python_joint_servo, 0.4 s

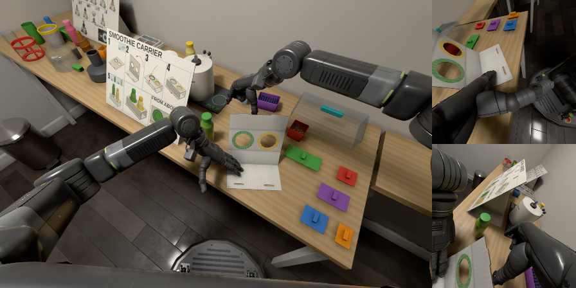R joints 87 31 -92 83 92 -49 2, 542 -46 155, -11 5 -99, 63 78 -3, 69, tips 15 -12 123, 16 102 125, 6 43 74, -10 40 66, -21 40 59. L joints 45 26 -60 95 70 -81 -22, 366 48 12, -26 20 -94, -11 96 24, 96, tips 112 -17 71, 27 -145 95, 9 -159 94, -14 -150 91, -23 -33 62. Torso joints 307. Base. Camera 79 5 607, 57 4 -82, 6 -100 0
right.servo_j([1.514, 0.535, -1.609, 1.452, 1.599, -0.861, 0.031])
right.gripper.move(0.069)
right.move_thumb(0.015, -0.012, 0.123)
right.move_index(0.016, 0.102, 0.125)
right.move_middle(0.006, 0.043, 0.074)
right.move_ring(-0.010, 0.040, 0.066)
right.move_little(-0.021, 0.040, 0.059)
left.servo_j([0.786, 0.452, -1.047, 1.660, 1.222, -1.421, -0.392])
left.gripper.move(0.096)
left.move_thumb(0.112, -0.017, 0.071)
left.move_index(0.027, -0.145, 0.095)
left.move_middle(0.009, -0.159, 0.094)
left.move_ring(-0.014, -0.150, 0.091)
left.move_little(-0.023, -0.033, 0.062)
torso.move(0.307)
base.move(0.000, 0.000, 0.000)

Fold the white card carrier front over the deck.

right.servo_j([1.630, 0.546, -1.718, 1.605, 1.446, -0.975, 0.547])
right.gripper.move(0.070)
right.move_thumb(0.016, -0.012, 0.123)
right.move_index(0.016, 0.106, 0.123)
right.move_middle(0.006, 0.043, 0.073)
left.servo_j([0.802, 0.431, -1.074, 1.632, 1.200, -1.461, -0.359])
left.move_index(0.027, -0.144, 0.096)
left.move_middle(0.005, -0.153, 0.102)
left.move_ring(-0.018, -0.144, 0.097)
left.move_little(-0.023, -0.033, 0.063)
torso.move(0.305)
